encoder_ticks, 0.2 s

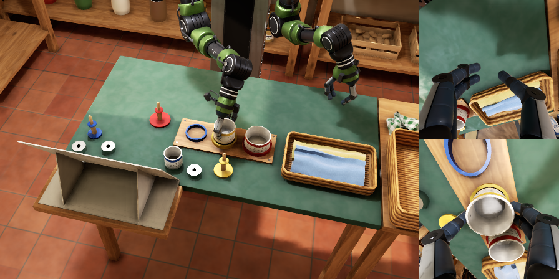R joints -38 18 88 -31 -81 -129, 539 66 73, 0 0 -100, -97 26 0, 68, tips 0 -42 145, 12 43 147, -12 43 147. L joints 34 -11 132 -16 -84 -158, 347 440 127, 0 0 -100, 50 86 0, 31, tips 0 25 145, 12 -23 146, -12 -23 147. Torso joints 690. Base. Camera 1524 223 1187, -63 -13 -76, -22 97 1
1615,2257,3048,1691,1127,582,68,0,-42,145,12,43,147,-12,43,147,2440,1922,3552,1866,1094,247,31,0,25,145,12,-23,146,-12,-23,147,690,0,0,2048

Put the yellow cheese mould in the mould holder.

1615,2256,3038,1690,1137,588,53,0,-29,143,12,31,146,-12,31,146,2440,1922,3552,1866,1094,247,31,0,25,145,12,-24,147,-12,-24,146,690,0,0,2048
